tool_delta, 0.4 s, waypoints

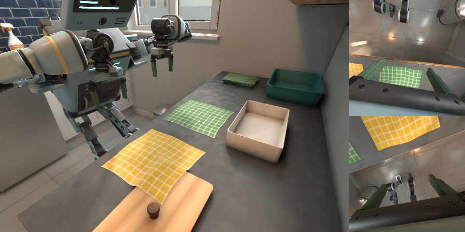R -247 291 607, 0 100 0, -63 0 -77, 110. L -61 258 881, 0 100 0, 63 0 77, 110. Base. Camera 436, 0 51 86, 100 1 0

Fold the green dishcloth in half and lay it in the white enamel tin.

R504500502500500500500 L496500501500500500500 B581486551
